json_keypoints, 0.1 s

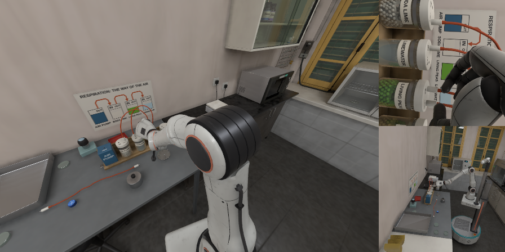R 715 165 175, 75 -35 -56, 52 83 18, 12, tips 24 43 154, 25 90 156, 9 62 95, -14 58 83, -31 58 75. Base. Camera 23 130 719, 75 -25 -62, -31 -95 0
{"arm": {"points": [624.3, 207.1, 242.1, 706.2, 151.5, 172.4, 722.9, 178.1, 178.1], "thumb": [24.1, 42.9, 153.9], "index": [24.7, 89.8, 155.7], "middle": [9.4, 62.4, 94.5], "ring": [-14.4, 58.3, 83.0], "little": [-31.2, 57.8, 75.0]}, "base": [0.0, 0.0, 0.000]}

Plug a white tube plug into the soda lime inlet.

{"arm": {"points": [585.2, 221.2, 261.3, 659.9, 168.6, 181.7, 679.6, 194.7, 190.0], "thumb": [24.1, 42.1, 154.5], "index": [24.3, 91.3, 155.7], "middle": [8.4, 62.4, 103.5], "ring": [-14.4, 57.3, 89.0], "little": [-31.2, 56.8, 80.0]}, "base": [0.1, -0.2, 0.000]}
